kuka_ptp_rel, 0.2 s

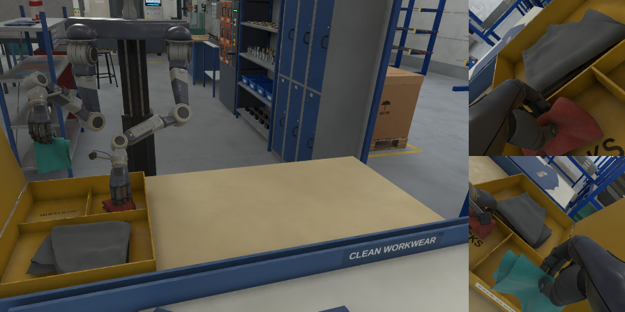R joints 25 6 27 126 33 -106 -44, 344 -349 282, 5 1 -100, 99 14 5, 6, tips 14 39 123, 21 60 125, 4 61 125, -13 56 122, -28 57 109. L joints -16 37 -64 53 -10 -58 80, 505 -113 63, 11 -1 -99, -99 6 -11, 10, tips 18 -36 123, 21 -62 126, 4 -60 125, -13 -56 122, -28 -57 109. Torso joints 752. Base. Camera 1746 -30 809, -87 28 -41, 29 96 4

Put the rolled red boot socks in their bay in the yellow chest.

R: PTP_REL {A1 0.00, A2 0.05, A3 -0.01, A4 0.01, A5 -0.02, A6 -0.05, A7 0.02}
R: GRIP(0.0)
L: PTP_REL {A1 0.49, A2 -0.98, A3 -1.73, A4 1.21, A5 -2.94, A6 -0.66, A7 2.71}
L: GRIP(0.0)
